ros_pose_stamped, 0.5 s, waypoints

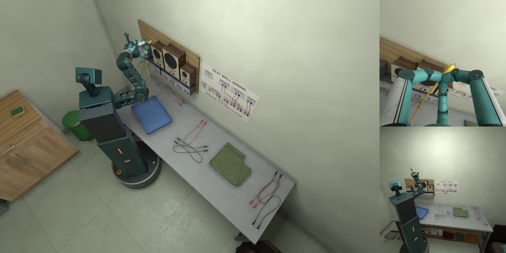R 165 -411 792, 49 -85 -18, -87 -49 -9, 0, tips 0 -10 137, 4 3 134, -9 5 138. Base. Camera -979 -355 1620, 50 -14 -86, -29 -96 0
pose: {position: {x: 0.1647, y: -0.4109, z: 0.7923}, orientation: {x: 0.648, y: -0.411, z: 0.569, w: 0.295}}
gripper: {position: 0.0001}
thumb: {thumb_x: 0.0000, thumb_y: -0.0098, thumb_z: 0.1375}
index: {index_x: 0.0045, index_y: 0.0026, index_z: 0.1343}
middle: {middle_x: -0.0087, middle_y: 0.0050, middle_z: 0.1380}
base: {forward: 0.0000, left: 0.0000, turn_left: 0.000}

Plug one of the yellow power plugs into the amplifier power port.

pose: {position: {x: 0.1649, y: -0.4106, z: 0.7956}, orientation: {x: 0.644, y: -0.411, z: 0.574, w: 0.295}}
gripper: {position: 0.0026}
thumb: {thumb_x: 0.0000, thumb_y: 0.0052, thumb_z: 0.1254}
index: {index_x: -0.0095, index_y: -0.0054, index_z: 0.1212}
middle: {middle_x: 0.0113, middle_y: -0.0060, middle_z: 0.1190}
